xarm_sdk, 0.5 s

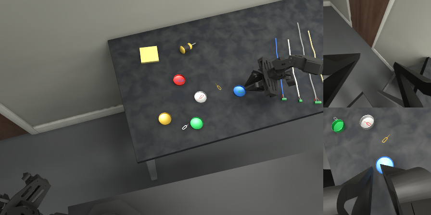R 456 -121 868, 8 50 -86, 98 -18 -1, 15. L 228 661 1057, 63 41 -66, 61 -78 10, 66. Camera 56 298 1804, 38 -8 -92, -22 -98 -1
right.set_servo_cartesian([455.8, -120.7, 868.5, -179.0, -30.7, 79.0])
right.set_gripper_position(193)
left.set_servo_cartesian([228.4, 661.1, 1056.8, 171.5, -47.9, 44.4])
left.set_gripper_position(850)

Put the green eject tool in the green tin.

right.set_servo_cartesian([458.3, -118.9, 863.4, -179.2, -30.2, 79.0])
left.set_servo_cartesian([228.4, 661.1, 1056.9, 171.5, -47.9, 44.4])
